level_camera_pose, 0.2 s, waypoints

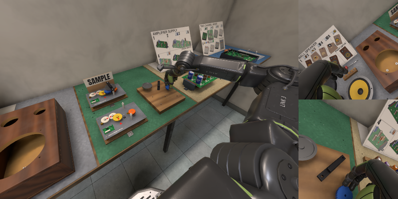R 117 380 540, 0 100 0, -17 0 98, 30, tips 15 23 124, 24 68 125, 6 68 125, -10 40 61, -21 40 56. L -415 79 -79, 0 100 0, 55 0 -84, 96, tips 15 12 123, 21 -106 124, 4 -106 125, -13 -107 122, -28 -104 102. Base. Head -33 42. Camera 433, 0 67 74, 100 0 0
R529595385500600500483500598030t500500500i500500500m500500500r500500500l500500500 L396520230500600500555500416096t500500500i500500500m500500500r500500500l500500500 B500500500 E500500

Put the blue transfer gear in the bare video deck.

R529592385500600500483500598015t501513497i499493498m500493498r500500497l500500499 E501500
